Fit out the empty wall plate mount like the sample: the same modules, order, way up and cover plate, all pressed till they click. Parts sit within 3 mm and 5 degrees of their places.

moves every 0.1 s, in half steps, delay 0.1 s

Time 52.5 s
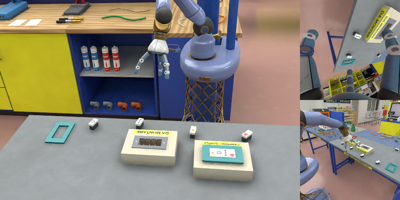C532 R500663569480589459470454416142t500418647i571541647m429541647e519585673

R477534466501498497500t500511500i490494500m510494500
R476538462t500509500i491494500m509494500
R475540461499500498500t500506500i491495500m509495500
R477540460499500498500t500505500i491495500m509495500
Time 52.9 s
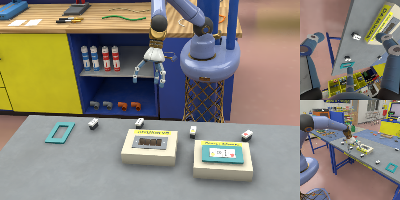C532 R495670562482590460470456416122t500431647i559534647m441534647e513591665

R476542462t500505500i491495500m509495500
R476544462499500498500t500506500i491495500m509495500e476544462
R478544464499500498500t500508500i491494500m509494500e476546464
R479546465t500508500i490494500m510494500e483544464
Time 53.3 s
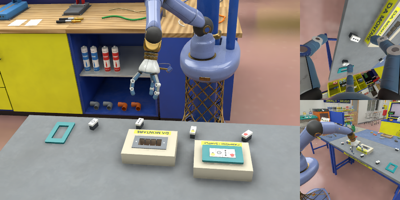C532 R490679553484590460469457415101t500438647i549528647m451528647e508601656

R482546468500500500500t500508500i490494500m510494500
R487542473t500508500i490494500m510494500
R489538479499500498500t500508500i489494500m511494500
R491526484t500508500i489494500m511494500
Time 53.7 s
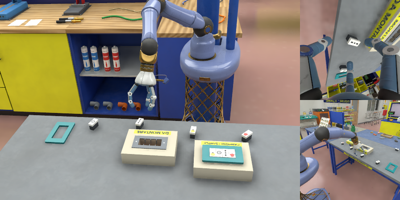C532 R486690546485591460469458415077t500448647i538522647m462521647e505610649

R494518490t500511500i495497500m505497500
Rt500512500i495497500m505497500
Rt500513500
Rt500504499i493496498m507496498
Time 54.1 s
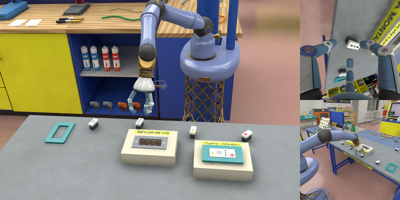C532 R485694544485591460468458415055t500460647i529517647m471517647e504614646

Rt500515495i479488491m521488491
R501502497t500505500i497499500m503499500
R498510490i501501502m499501502
R495520483t500500502
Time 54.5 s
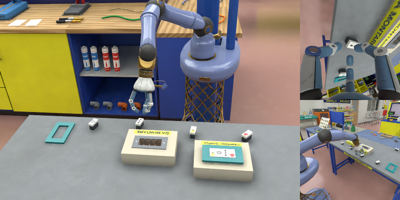C532 R485694543485590460468457415025t500473644i515509643m485509643e504614646

R494528481t500504498i495497498m505497498
R494532485t500502500i501500500m499500500
R495526489
R497518493
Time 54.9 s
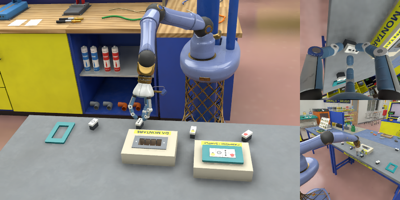C532 R484700540485591460468458415029t500475645i518511645m482511645e504618642

R498508496
hold
R500500500
Rt500503500i498499500m502499500
Rt500505500i496498500m504498500
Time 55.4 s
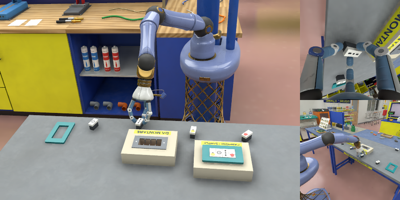C532 R483702539485590460468457415035t500474647i522512646m478512646e504620640

Rt500505500
Rt500505500i496498500m504498500
Rt500503499i497498499m503498499
Rt500506497i492495496m508495496
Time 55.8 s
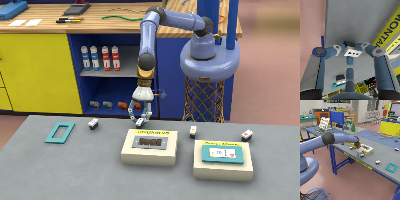C532 R483702539485590460468457415026t500480647i518510647m482510647e504620640

Rt500510495i486492493m514492493
Rt500512495i485491492m516491492
hold
Ri486493493m514493493
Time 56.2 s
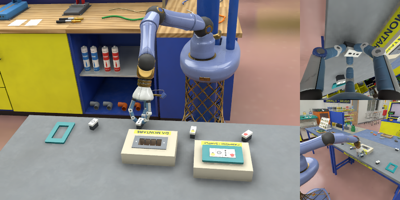C532 R483702539485590460468457415021t500482645i517509645m484509645e504620640

hold
Ri485493493
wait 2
R500482500
R501462502
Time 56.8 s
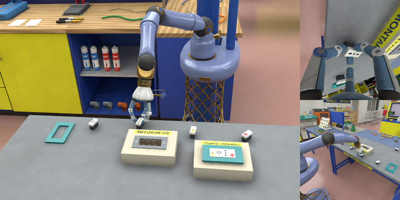C532 R483701539485590460468457415021t500482645i517509646m484509645e504619641

R503440507e502476516
R507426512e505466522
R511430521e507460527
R517444525e507460527
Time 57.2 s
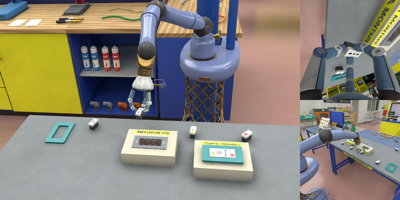C532 R484688541485590460468457415021t500482645i517509646m484509645e505614644

R514462522e506470524
R510476518
R504488509
hold
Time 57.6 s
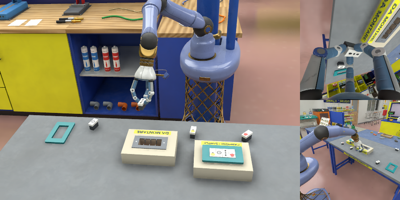C532 R487681545485590460468457415021t500482645i517509646m484509645e506607649

R500500500
hold
hold
B503499500
B508496500
